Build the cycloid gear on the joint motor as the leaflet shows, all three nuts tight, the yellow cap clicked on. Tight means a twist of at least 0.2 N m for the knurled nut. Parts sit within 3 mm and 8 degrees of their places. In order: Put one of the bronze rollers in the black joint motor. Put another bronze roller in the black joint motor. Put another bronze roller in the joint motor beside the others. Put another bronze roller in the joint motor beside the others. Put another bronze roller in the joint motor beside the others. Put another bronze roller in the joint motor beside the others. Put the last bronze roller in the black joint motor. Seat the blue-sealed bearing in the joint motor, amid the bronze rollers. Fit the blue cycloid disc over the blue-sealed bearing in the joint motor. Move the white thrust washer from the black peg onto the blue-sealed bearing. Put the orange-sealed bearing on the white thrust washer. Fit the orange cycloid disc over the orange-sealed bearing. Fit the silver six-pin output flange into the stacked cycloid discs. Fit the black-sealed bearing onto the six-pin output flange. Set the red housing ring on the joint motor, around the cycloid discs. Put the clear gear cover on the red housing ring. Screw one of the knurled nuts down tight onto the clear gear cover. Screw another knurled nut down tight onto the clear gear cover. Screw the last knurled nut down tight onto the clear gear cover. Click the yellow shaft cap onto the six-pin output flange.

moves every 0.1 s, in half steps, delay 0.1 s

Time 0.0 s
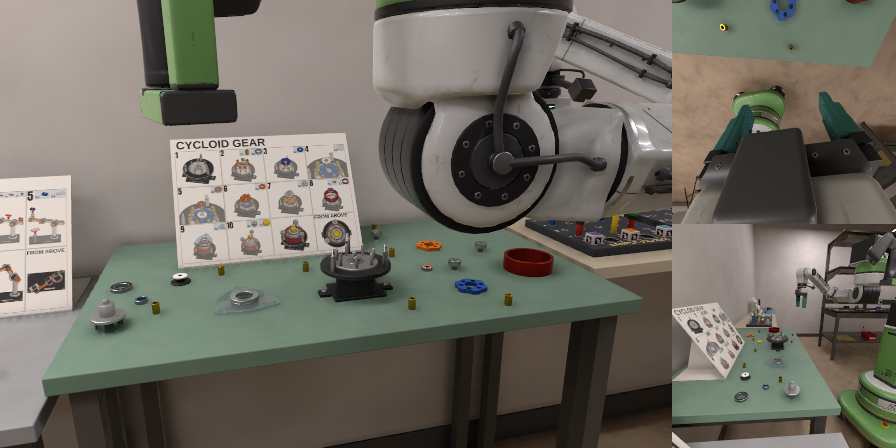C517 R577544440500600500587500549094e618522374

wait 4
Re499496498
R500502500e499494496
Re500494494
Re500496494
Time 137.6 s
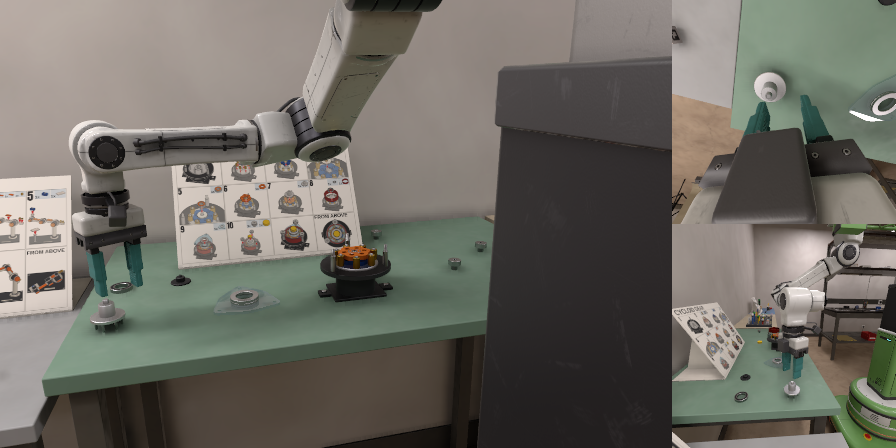C517 R410585436501600500571500570046e494523461

R478502494
hold
hold
hold
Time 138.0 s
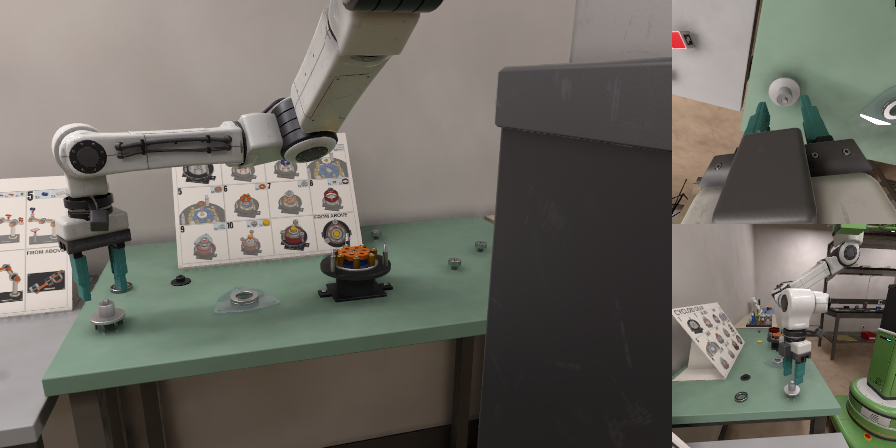C517 R406586435500600500571500570046e489523459

R500512500
R501524502
R501530502
R501530502
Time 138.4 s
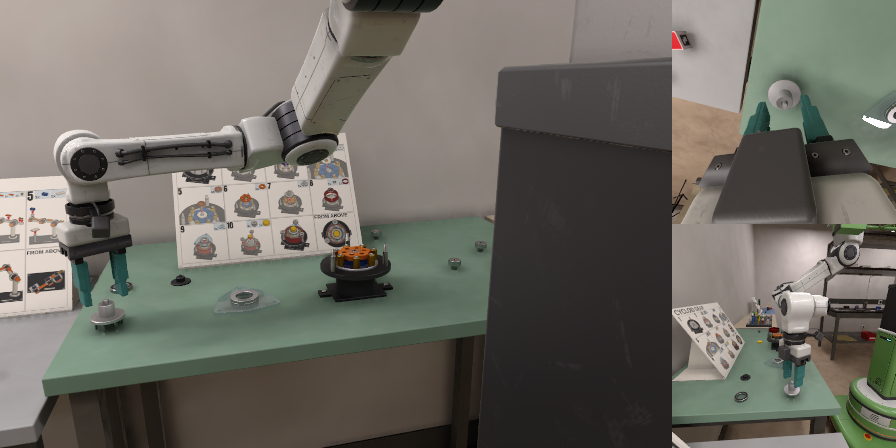C517 R406588435500600500571500570046e489524458

R500528500
R500524500
R500514500
hold
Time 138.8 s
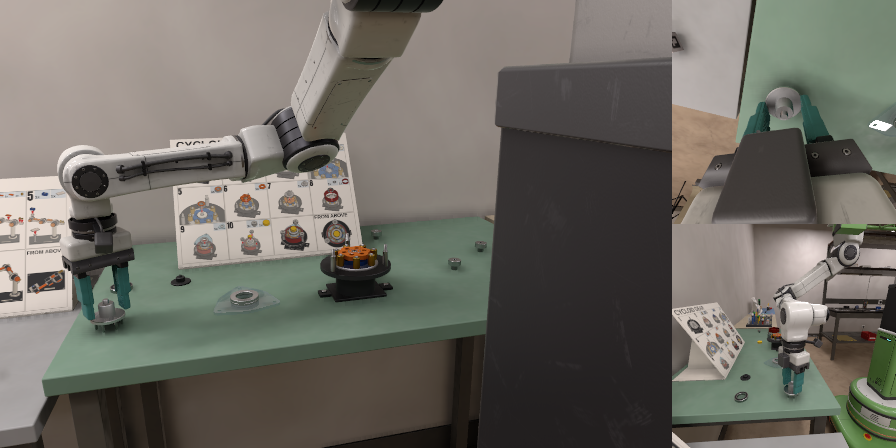C517 R406595436500600500571500570046e489526456

hold
R500498500500500500460
R500498500500500500460
R500500500500500500460
hold
R500500500500500500460
R500498500500500500466
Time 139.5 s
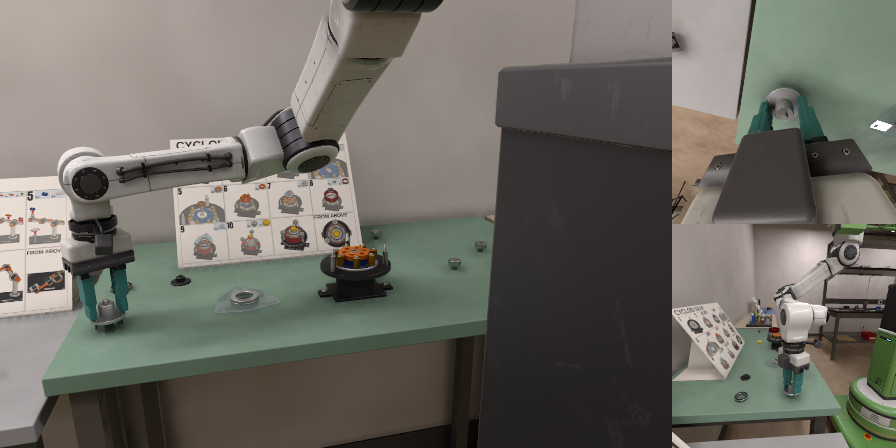C517 R406595436500600500571500570034e489527456

hold
hold
hold
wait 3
R502476499e499486510
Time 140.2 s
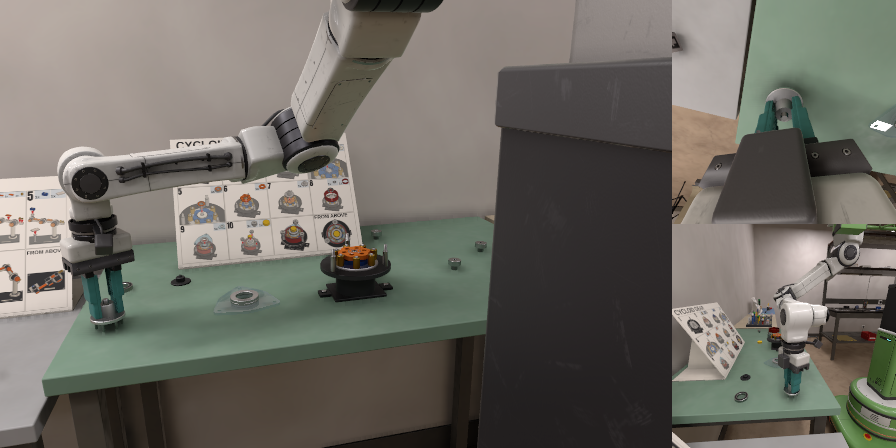C517 R406595436500600500571500570024e489527456

R507450501e504476519
R525430511e525474527
R549426521500502500500e547478531
R573440532500504500500e571484531
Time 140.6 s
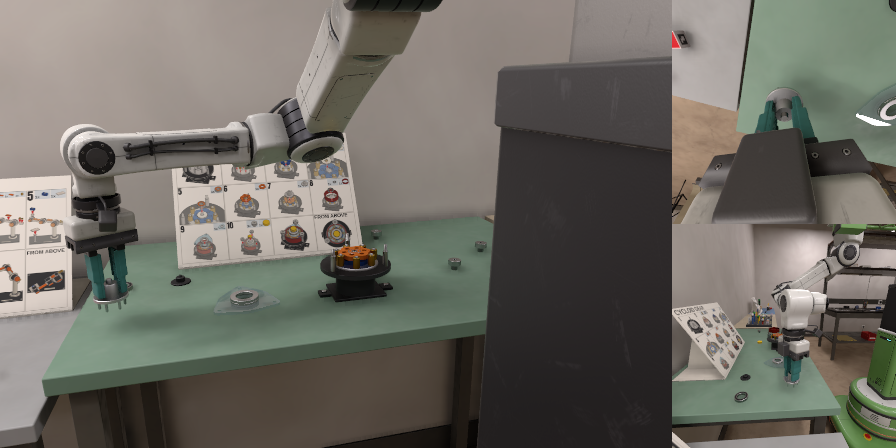C517 R410584437500600500571500570024e491523460

R588460537499506498500e589490528
R597474541499506498500e599494520
R600478542e603492515
R600478542499504498500e604490510
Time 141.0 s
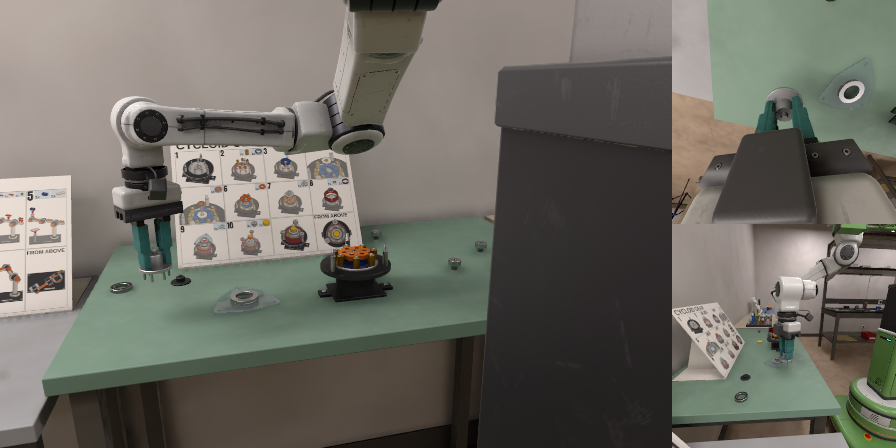C517 R428576445499600500574500567024e509521465

R597478542499506498500e603486504
R597478542500506500500e603482499
R600478542502504499500
R600478542499506498500
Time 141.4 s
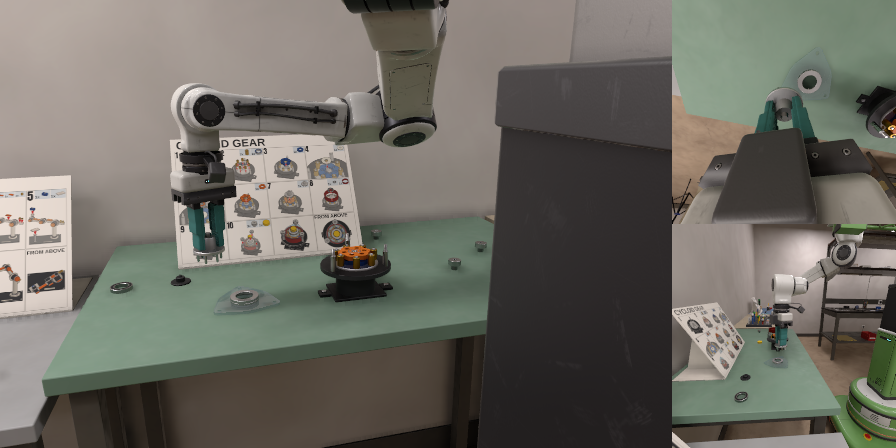C517 R449572454499600500576501565024e531518466

R599476541499506498500
R601478540499506498500
R601480537500506500500e597468468
R602484534500508500500
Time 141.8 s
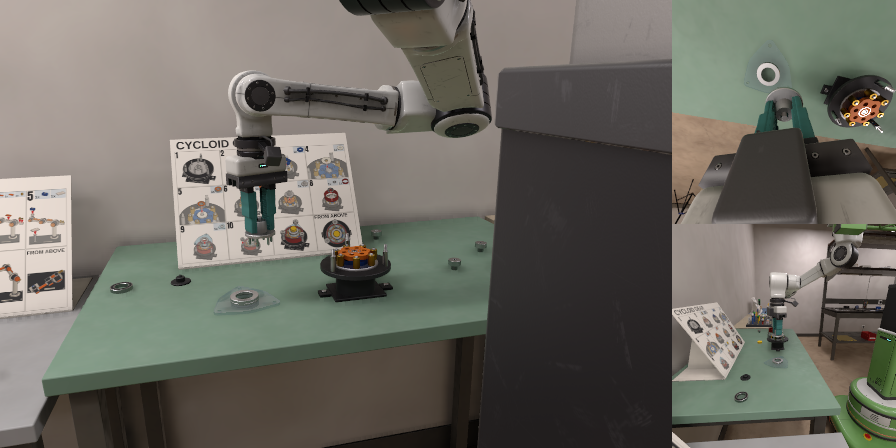C517 R470567462500600500579501561024e553514462

R602486530500508500500
R605490523499510498500
R606494516499512498500
R599498513502512499500e578478435
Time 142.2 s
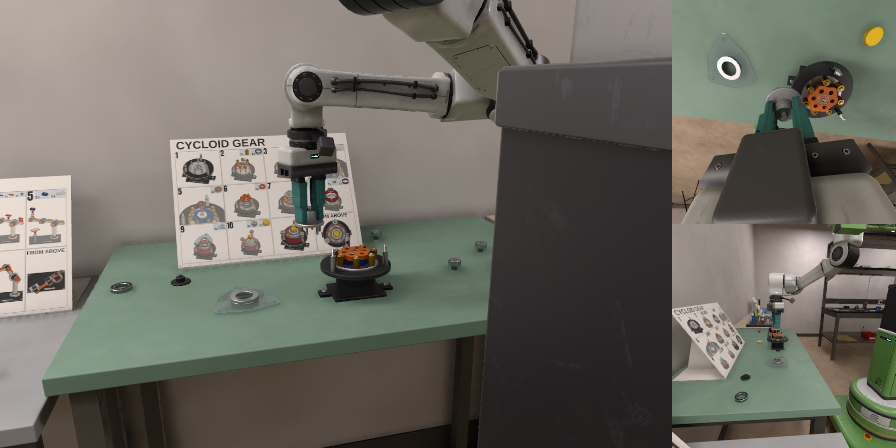C517 R492564468500600500583501556024e574508451

R588504510502510499500e565480440
R565516505500508500500e543494450
R540528502e524504466
R520532503500502500500
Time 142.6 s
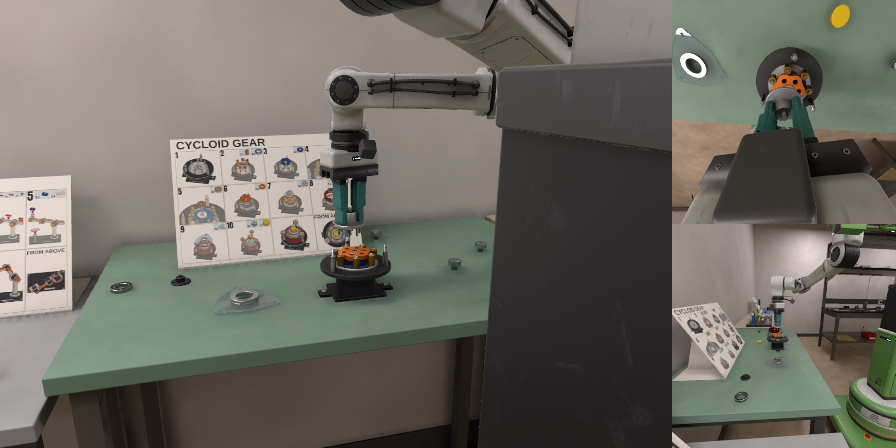C517 R508567470499600500587501550024e587505439

R508532502
R503520501
hold
hold
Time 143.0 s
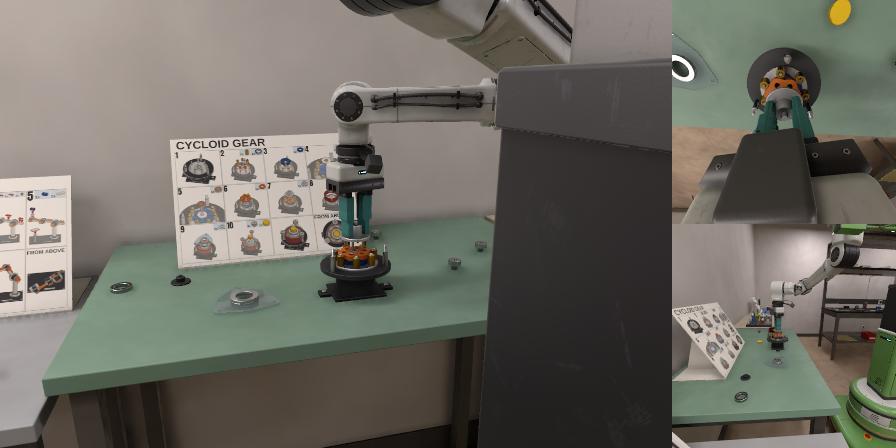C517 R510572470500600500587500550024e589507436

hold
R499500498
R499504498
R500506500
R500508500
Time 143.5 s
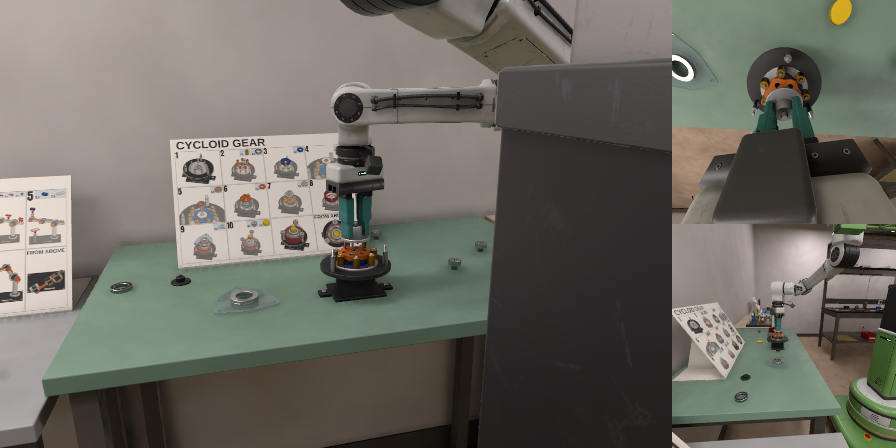C517 R510573470500600500587500550024e589508435

R500510500500498500500
R500510500
R500510500
R500510500
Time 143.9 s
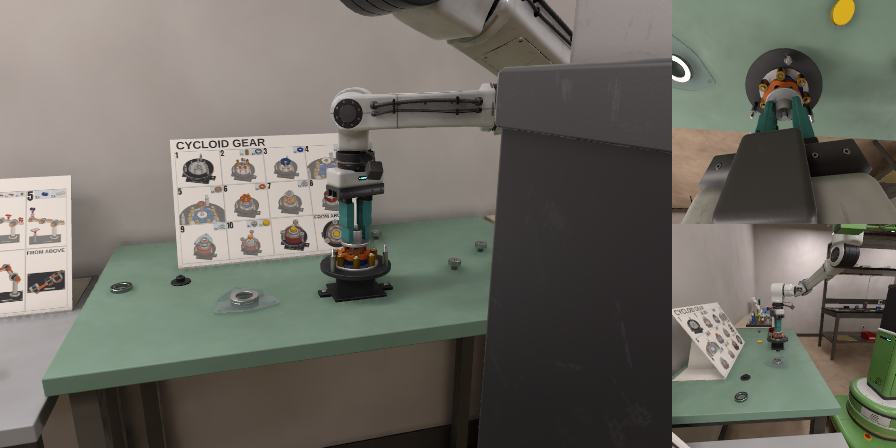C517 R510575470500600500586500551024e588509435

R500510500
R500510500
R502510499
R502510499
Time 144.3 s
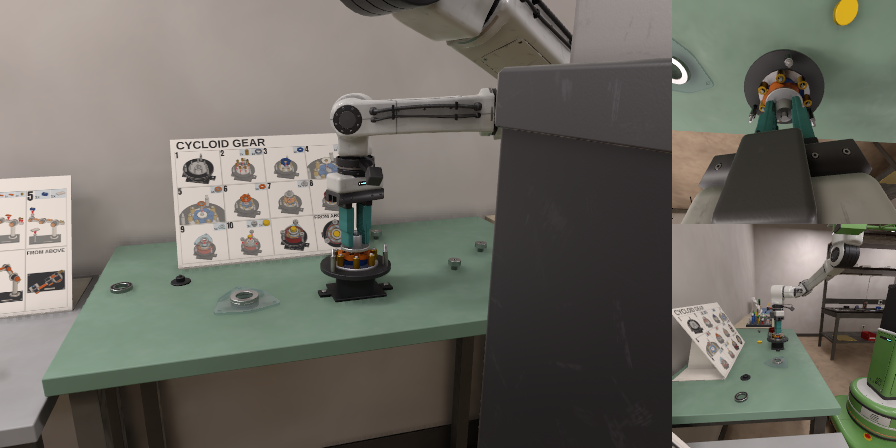C517 R510577470500600500586500550024e588510435

R500506500
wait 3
R500500500500500500510
R500500500500500500508
hold
hold
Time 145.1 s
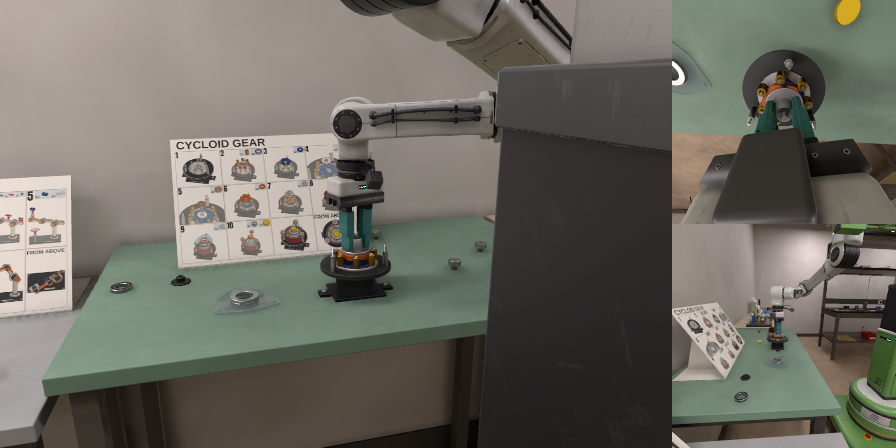C517 R510579470500600500586500550024e588511434

hold
hold
hold
hold
R499478498
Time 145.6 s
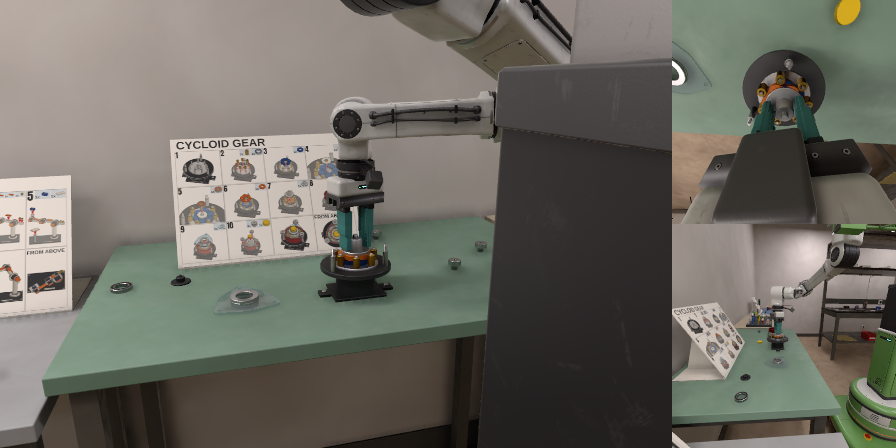C517 R510579470500600500586500550032e588511434

R499454498
R496436500
R485434502500500500528
R448462502499498498500
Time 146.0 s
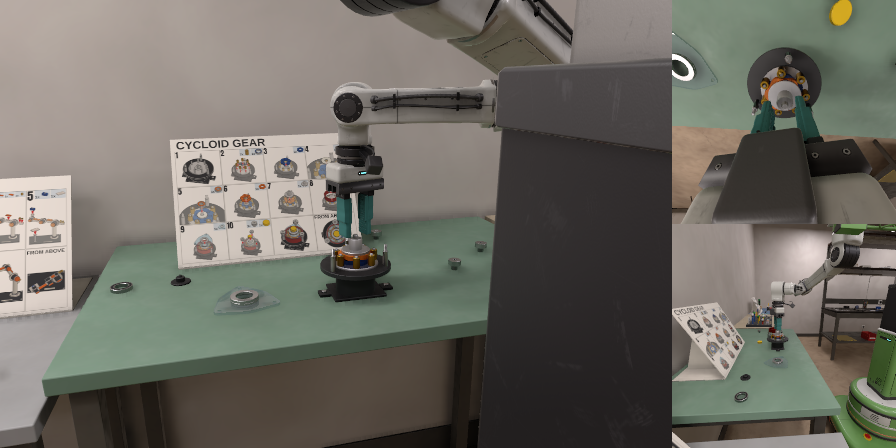C517 R510571470500600500586500550032e588507436

R414498503499496498500e434512570
R394522503500496500500e415526573
R394526503500496500500
R394528503500496500500
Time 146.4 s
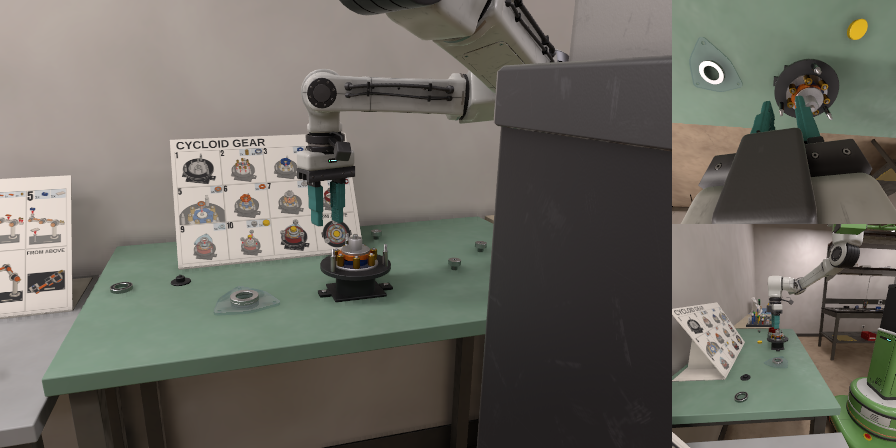C517 R494568471500600500585500552037e577508448

R394528503501494502500
R394528503501494502500
R395526505e401518540
R395526505500496500500e399514537
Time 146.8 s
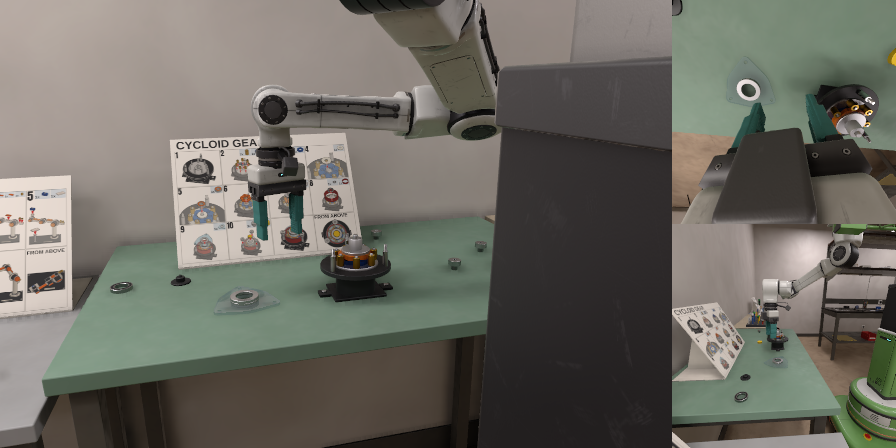C517 R472574471500600500583500555060e557515459

R395526505501494502500e398514528
R394528503501494502500e396514520
R394528503501496502500e396508515
R395528505501496502500
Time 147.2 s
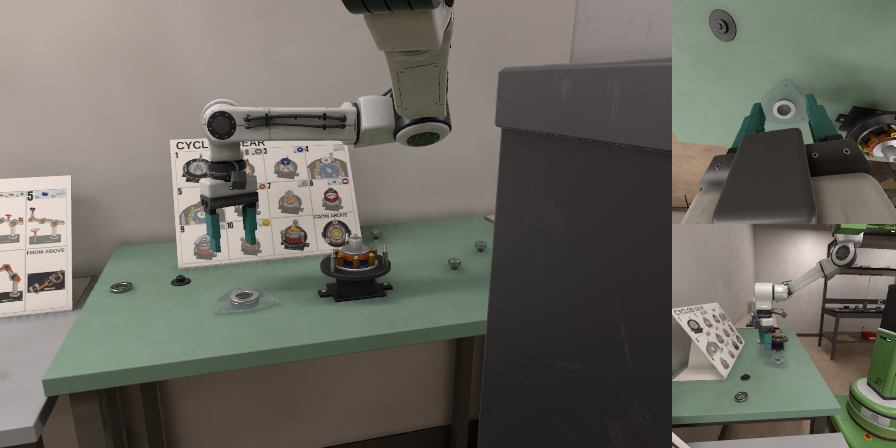C517 R449580472501600500581500558060e535518466

R395526505501496502500
R395526505501496502500
R395526505501494502500e391494495
R393526506e390488489
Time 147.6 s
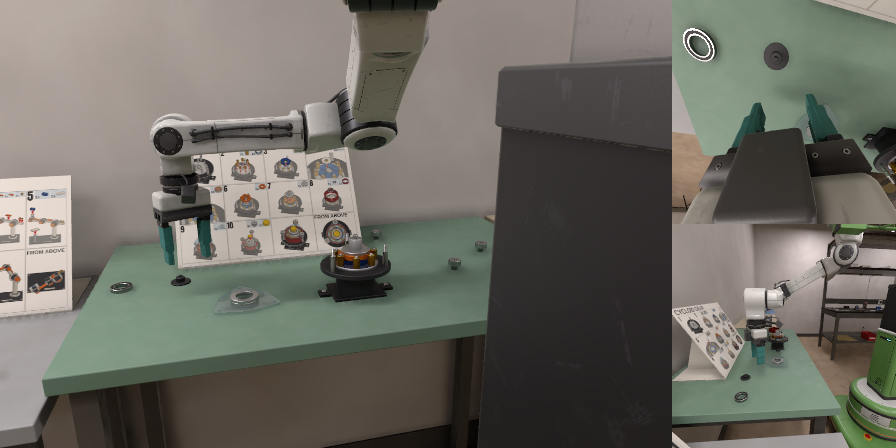C517 R427586473501600499580500560060e512519466

R396526506501496502500e388488481
R403526504501496502500e396490474
R413520505503496501500
R432514506501496502500
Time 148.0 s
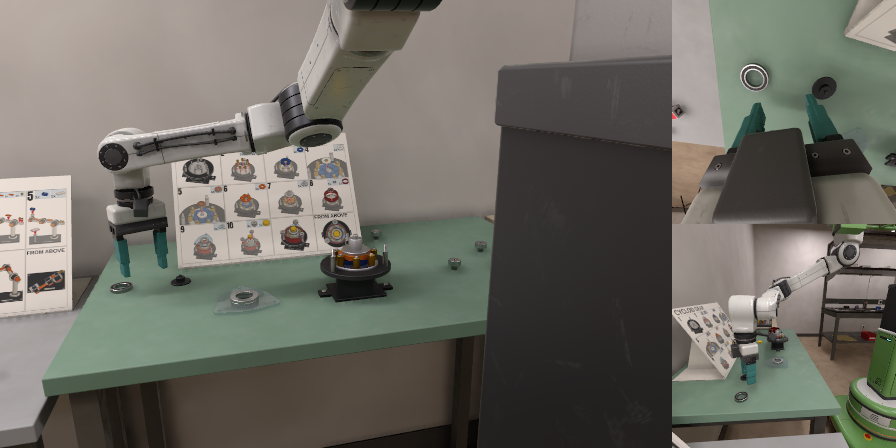C517 R405592473501600499578500563060e489517462

R453508506
R478504506
hold
hold
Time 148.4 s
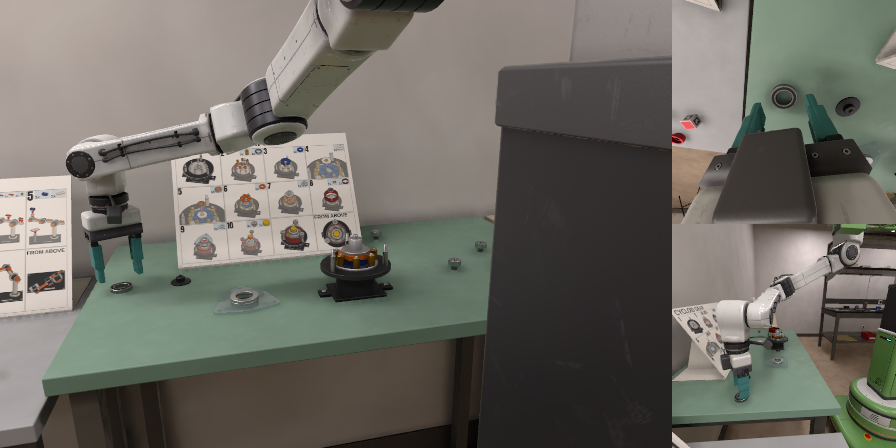C517 R395594474500600499577500564060e476515457

hold
hold
R500514500
R500528500
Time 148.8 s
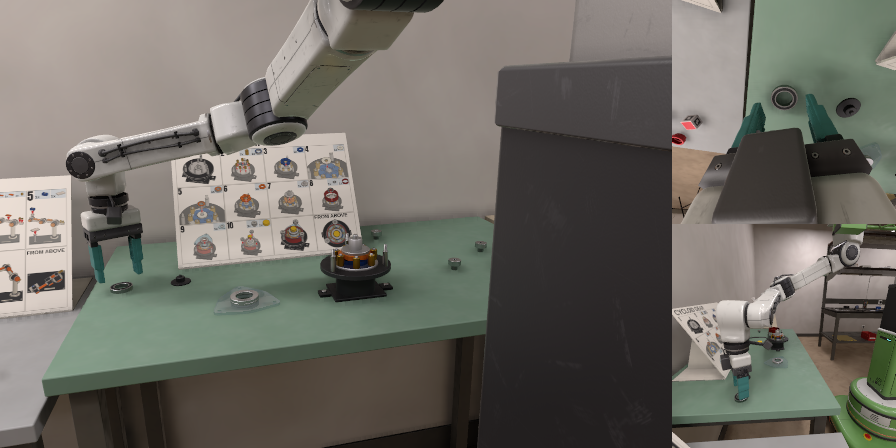C517 R395594474500600500577500564060e477516458

R500532500
R501526502
hold
R500504500
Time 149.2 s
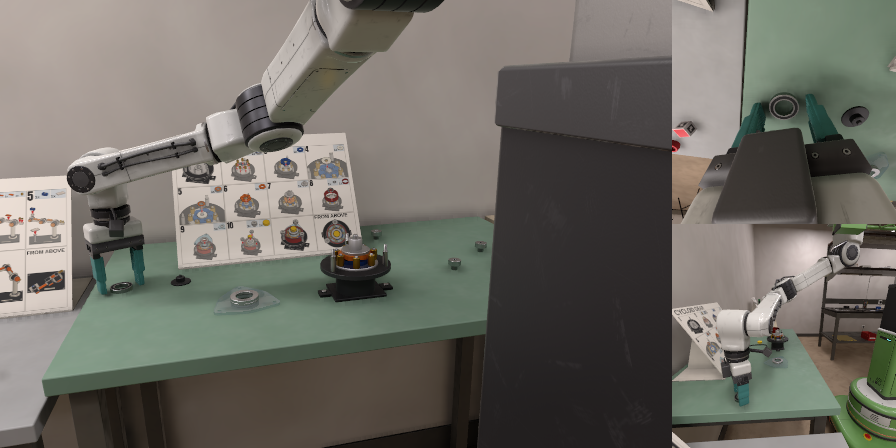C517 R395601474500600499577500564060e475518455

hold
R500500500502500499460
R499500498502500499460
R499500498500500500460
R500498500
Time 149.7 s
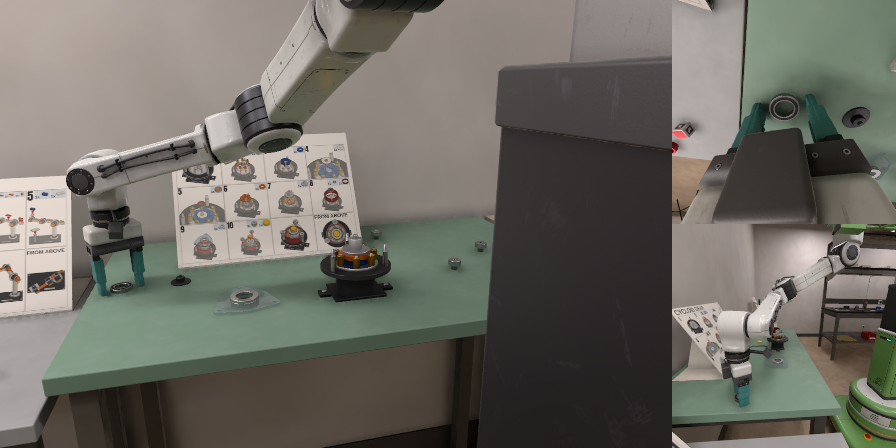C517 R394601474500600500577500564060e475518455

hold
R500498500500500500460
R500500500500500500460
R500500500500500500490
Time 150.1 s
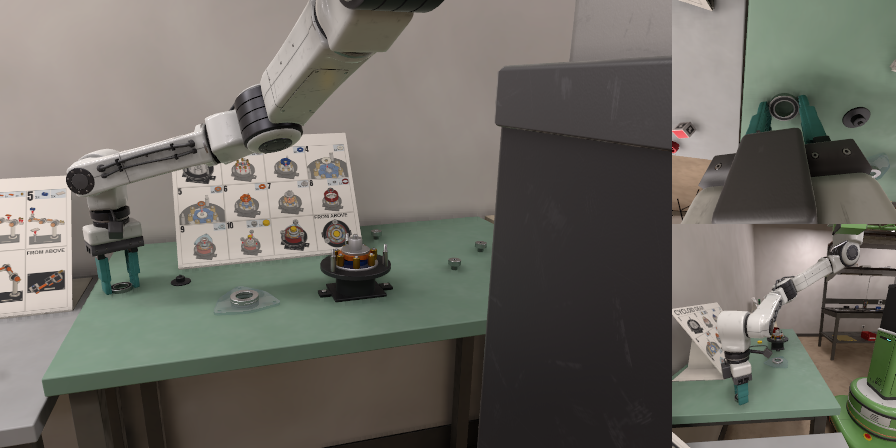C517 R394601474500600500577500564041e475518455

R500500500500500500490
R502500499500500500490
hold
hold
R500500500
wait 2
R503476501
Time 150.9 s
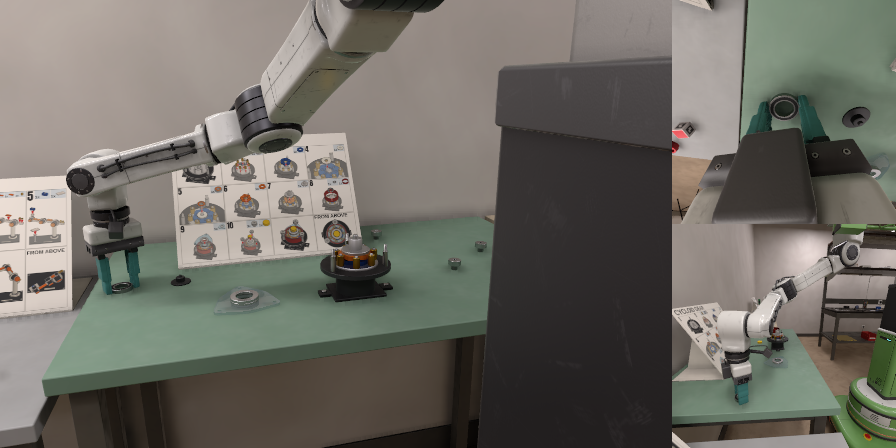C517 R395601474500600500577500564041e475518455

R507450501e522480527
R528430500e546476541
R554428497e571482545
R580442496e594496541
